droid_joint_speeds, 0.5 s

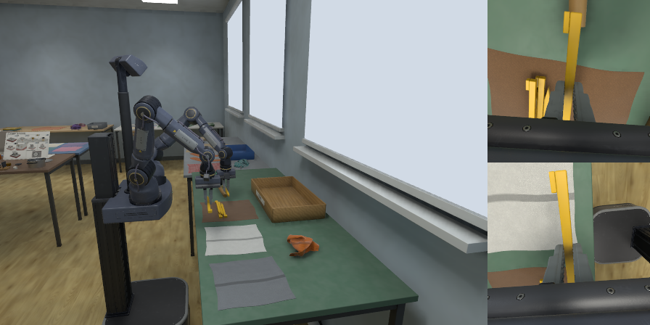R joints 15 12 -1 115 -26 49 -89, 370 -334 172, 0 0 -100, -100 1 0, 11. L joints -14 51 5 91 -32 49 -46, 497 67 85, 0 1 -100, 100 7 1, 11. Torso joints 594. Base. Camera 312 -1622 688, 17 95 -25, 99 -17 0

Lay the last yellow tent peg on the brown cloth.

[0.00, 0.00, 0.00, 0.00, 0.00, 0.00, 0.00, 1.00, -0.36, 0.31, 0.02, -0.12, -0.01, -0.06, 0.31, 1.00, 0.000, 0.000, 0.000, 0.000]
